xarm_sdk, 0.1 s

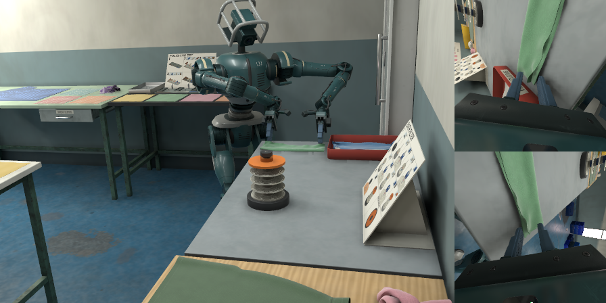R 335 25 40, 66 -39 -64, 55 -32 77, 30. L 460 235 37, 68 -40 -62, -54 31 -78, 30. Base. Camera 2468 -714 712, -92 23 -31, 26 96 -6
right.set_servo_cartesian([335.4, 24.7, 40.1, 129.9, -0.2, 59.7])
right.set_gripper_position(233)
left.set_servo_cartesian([460.4, 235.4, 37.2, -128.4, -0.1, -120.5])
left.set_gripper_position(233)
base.move(0.0, 0.0, 0.0)

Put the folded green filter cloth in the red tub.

right.set_servo_cartesian([320.6, 33.4, 42.4, 132.1, -0.5, 59.5])
left.set_servo_cartesian([445.5, 243.9, 40.1, -129.8, -0.3, -120.2])
base.move(0.0, 0.1, 0.0)
